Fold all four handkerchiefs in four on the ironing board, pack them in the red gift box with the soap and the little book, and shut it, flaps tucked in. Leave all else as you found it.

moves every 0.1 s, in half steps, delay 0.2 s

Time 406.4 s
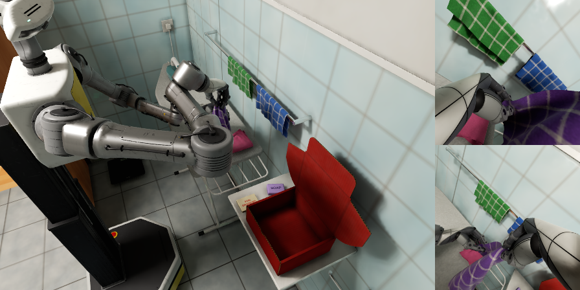C544 R491664477508599507575489566000t518548633i525559635m507558635r489554631e488621366 L496700497560527424422496437000t518451632i525439635m506442634r489444632e364692549

R492510480500492500500t501516493 L480486506531520501500t501487494e524418573
R492512482500492500500t501515493 L478486505530518503500t501487494
R492512482500490500500t501515493 L478486505530518503500t501487494
R492510482500490500500t501515493 L479486503530520503500t501487495
R492510482502492500500t501516493e500500502 L479486501528520502500t501487495
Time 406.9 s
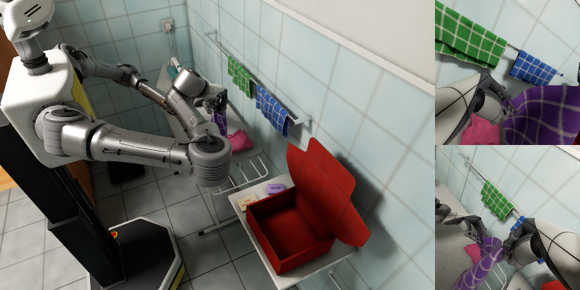C544 R489667473507599507568490572000t518548632i525559635m507558635r489554631e486623360 L490697500545551427412510453000t518451632i525439635m506442634r489444632e369672567

R491512484502492500500t501516493e500502500 L479484501528518502500t501487495
R492512482500490500500t501516493e500506502 L477484501530518503500t501487494
R490512483500490500500t501515493 L477484501530520503500t501487494i498512496r500501500
R490512483500492500500t501515493 L477484501530520503500t501487494
R490512483500492500500t501516493 L476484498530518503500t501487494
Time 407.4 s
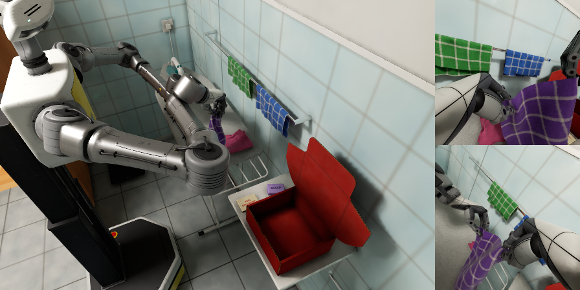C544 R487670469507599508562489578000t518548632i525559635m507558635r489554631e485623355 L484694502533570436406519472000t518451632i525438635m506442634r489444632e374650577

R491512484500490500500t501516493 L474482496530518503500t501486494
R489512485501490502500t501516493 L474482498530518503500t501486494
R489514485502492500500t501516493 L474482498530518503500t501486494
R489514485500492500500t501516493 L472480496530518503500t501486494e524410502
R489514485500490500500t501516493 L472480496530518503500t501486494e525410498
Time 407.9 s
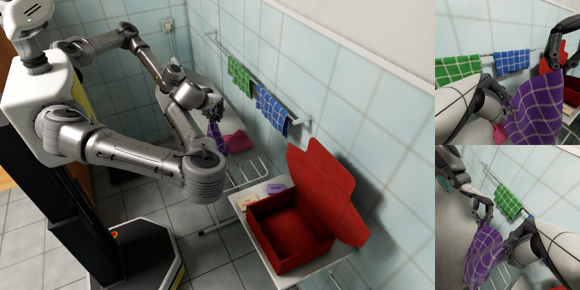C544 R485673467506599509556489582000t518548632i525559635m507558635r489554631e483624350 L478690503523584451403522491000t518451632i525439635m506442634r489445632e379628581

R489514485500490500500t501515493e502506511 L471480493530520505500t501486494e522416493
R489514485500492500500t501515493 L471480493530518505500t501486494e519424490
R489514485500492500500t501516493 L469478493530518503500t501486494e517422488
R487514485500490500500t501516493 L467480492530518503500t501486494e516424485
R487512487502490500500t501516493 L469478493530518503500t501486494e514430483
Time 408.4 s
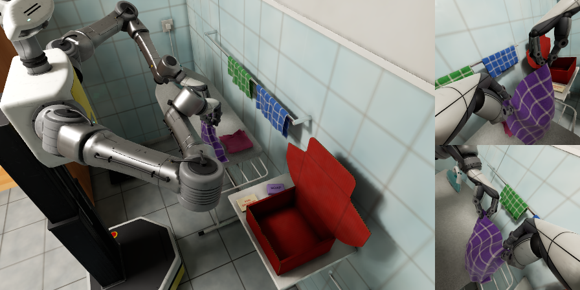C544 R482677464505599509549490586000t518548632i525559635m507558635r489554631e481626346 L470686503515595472403519512000t518451632i525438636m506442634r489445632e384606579

R489512487502492500500t501515493 L471482491528516504500t501486494e515436481
R490512489500494500500t501515493 L475484492524514504500t501486494
R492510490500494500500t501516493 L479486491520512503500t501486494
R494508492t501516493 L483490492516508502500t501486494
R496506493500498500500t501516493 L487494493510506502500t501486494
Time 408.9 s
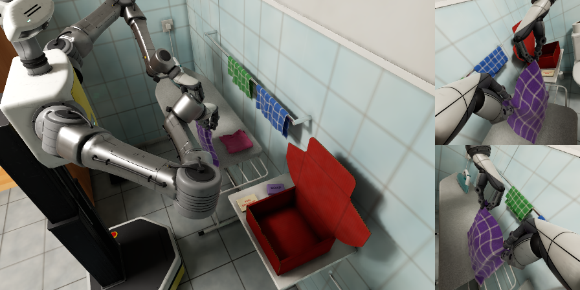C544 R480679461505599510542489590000t518548632i525559635m507558635r489554631e480627343 L463681503511599494405512530000t518451632i525438636m506442634r489445632e387590575

Rt501515493 L493496496506504501500t501486494
Rt501515493 Lt501486494
Rt501516493 Lt501486494
Rt501516494 Lt501486494
Rt501516494 Lt501486494
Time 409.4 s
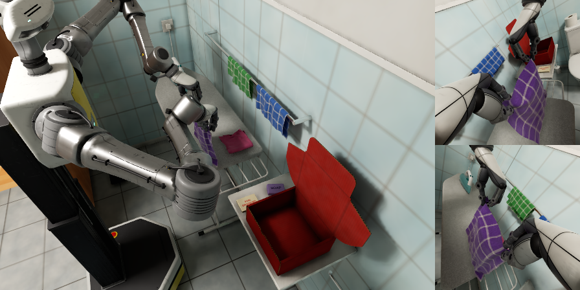C544 R479680461505599510542489590000t518548632i525559635m507558635r489554631e479627342 L461680503510599497406511532000t518451632i525438636m506442634r489445632e388586573

Rt501515493 Lt501486494
Rt501515493i498487495 Lt501486494
Rt501515493 Lt501486494
Rt501516493 Lt501486494
Rt501516493 Lt501486494
Rt501516493i496488495 Lt501486494
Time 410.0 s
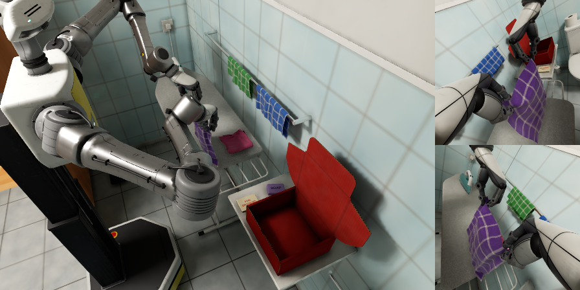C544 R479680461505599510542489590000t518549633i526558635m507558635r489554631e479627342 L461680503510599497406511532000t518451632i525438636m506442634r489445632e388586573

Rt501516493 Lt501486494
Rt501516493 Lt501486494
Rt501516493 Lt501486494
Rt501516493 Lt501486494
Rt501516493 Lt501486494
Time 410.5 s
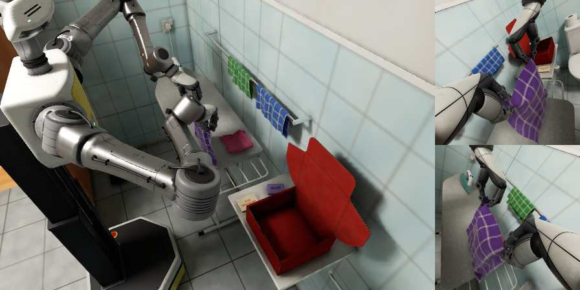C544 R479680461505599510542489590000t518549633i525559635m507558635r489554631e479627342 L461680503510599497406511532000t519451632i525438636m506442634r489445632e388586573

Rt501516493 Lt501486494
Rt501516493 Lt501486494
Rt501516493 Lt501486494
Rt501516493 Lt501486494
Rt501516493 Lt501486494
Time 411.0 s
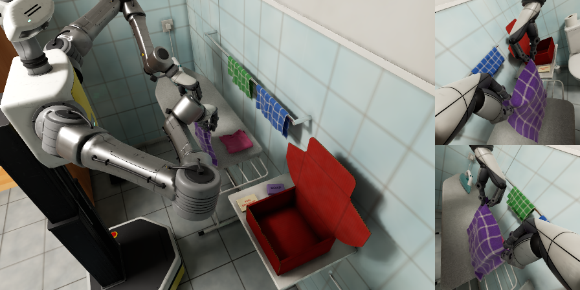C544 R479680461505599510542489590000t518549633i525559635m507558635r489554631e479627342 L461680503510599497406511532000t519451632i525438636m506442634r489445632e388586573

Rt501516493 Lt501486494
R495502495500498500500t501516493 L496502493t501486494
R489502493500496500500t501516493 L490502491500504500500t501486494
R480502487500492500500t501516493 L478504489500508500500t501486494
R469502483500488500500t501516493 L468508486501512502500t501486494
R459504480498484501500t501516493 L461512483501516502500t501486494
R458506478498480501500t501516493 L456516477501522502500t501486494
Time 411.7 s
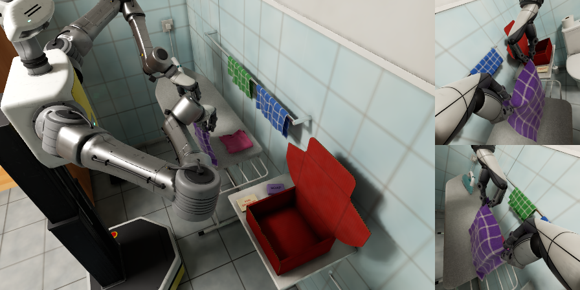C544 R476680459504599510537490592000t518549633i525559635m507558635r489554631e479626340 L458681502510599497408510537000t519451632i525438636m506442634r489445632e387587574

R460510478498476501500t501516493 L457520480501526502500t501486494
R467516482498474501500t501516493 L465524484501528502500t501486494
R476518486498474501500t501516493 L476528488499528504500t501486494
R486520491498476501500t501516493 L485530492499528504500t501486494
R499524496t501516493e514494528 L499532498501520502500t501486494
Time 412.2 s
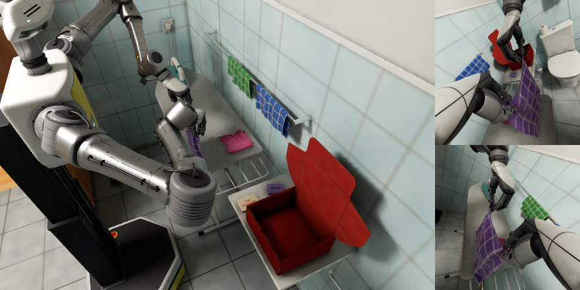C544 R467683455502600508519492598000t518549633i525559635m507558635r489554631e477624337 L448685498507600496417508555000t519451632i525438636m506442634r489445632e385590576

R512534501500500502500t501516493e514516530 L512536503501506502500t501486494
R521538505500510500500t501516493e513536534 L521536505500494502500t501486494
R527534508500516500500t501516493 L529532509500490500500t501486494
R533526510502516499500t501516493 L530526511500488498500t501486494e510534500
R534524512502516499500t501516493 L532524512499486498500t501486494e508534502
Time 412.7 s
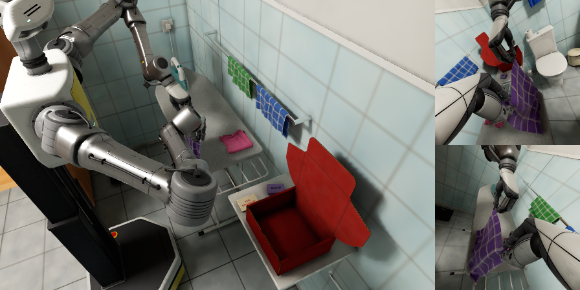C544 R469690456501600507516493599000t518549633i525559635m507558635r489554631e478628339 L451694499505600496422507562000t519451632i525438636m506442634r489445632e389596576

R534522512502516499500t501516493 L536520513499486498500t501486494
R536520513502516499500t501516493 L538520513500486498500t501486494
R540520513502516499500t501516493 L538520513500486498500t501486494
R538520513502516499500t501516493 L539518511500488498500t501486494m500504499
R536520513502516499500t501516493 L538518513499486498500t501486494
